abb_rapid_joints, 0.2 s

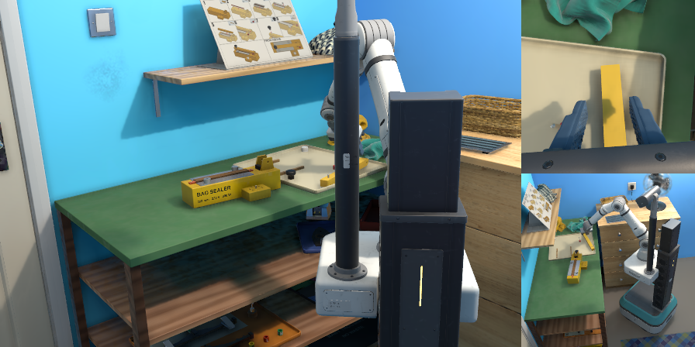R joints -24 31 104 119 -33 99, 669 150 77, 57 -27 -78, -44 -90 -1, 45. Torso joints 388. Base. Camera -1305 112 624, 94 17 -30, 17 -98 -5
MoveAbsJ [-23.6,30.5,103.9,119.4,-33.1,98.9], vmax, fine, tool0;
g_MoveTo 45.2;
Set_torso [387.6];
Set_base [0.0,0.0,0.0];

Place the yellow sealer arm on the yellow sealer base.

MoveAbsJ [-24.4,30.4,105.4,117.7,-33.2,102.0], vmax, fine, tool0;
